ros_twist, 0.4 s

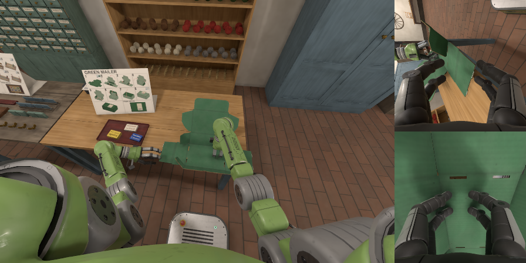R 516 -63 18, 0 0 -100, -100 0 0, 30, tips 19 -23 147, 18 23 146, -18 23 146, -18 -23 146. L 419 280 46, 16 -83 -53, -10 52 -85, 60, tips 18 38 147, 18 -38 147, -18 -38 147, -18 38 146. Base. Camera 102 10 811, 56 7 -82, 12 -99 0

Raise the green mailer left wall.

right_twist: {linear: {x: 0.000, y: 0.000, z: 0.000}, angular: {x: 0.00, y: 0.00, z: 0.00}}
right_gripper: {position: 0.030}
right_thumb: {thumb_x: 0.000, thumb_y: 0.000, thumb_z: 0.000}
right_index: {index_x: 0.000, index_y: 0.000, index_z: 0.000}
right_middle: {middle_x: 0.000, middle_y: 0.000, middle_z: 0.000}
right_ring: {ring_x: 0.000, ring_y: 0.000, ring_z: 0.000}
left_twist: {linear: {x: 0.000, y: -0.036, z: -0.059}, angular: {x: 0.00, y: 0.00, z: 0.00}}
left_gripper: {position: 0.060}
left_thumb: {thumb_x: 0.000, thumb_y: 0.000, thumb_z: 0.000}
left_index: {index_x: 0.000, index_y: 0.000, index_z: 0.000}
left_middle: {middle_x: 0.000, middle_y: 0.000, middle_z: 0.000}
left_ring: {ring_x: 0.000, ring_y: 0.000, ring_z: 0.000}
cmd_vel: {linear: {x: 0.000, y: 0.000}, angular: {z: 0.000}}
